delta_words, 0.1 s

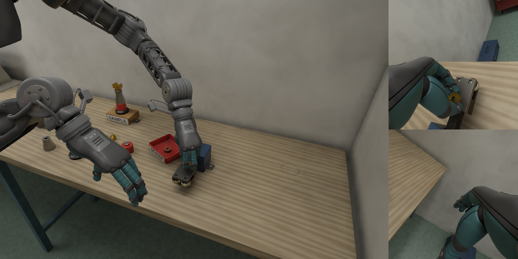R -165 397 383, 0 100 0, 92 0 -40, 96, tips 15 -12 123, 21 106 124, 4 106 125, -13 107 122. L -30 519 588, 0 100 0, -37 0 93, 19, tips 15 -30 124, 23 -63 125, 6 -66 125, -10 -43 56. Base. Camera 597, 0 56 83, 100 1 0

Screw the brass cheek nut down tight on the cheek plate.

R right 0 L right 2 away 1 cw 19 close 15t499482494i499508497m500509496r500500500 B500500500
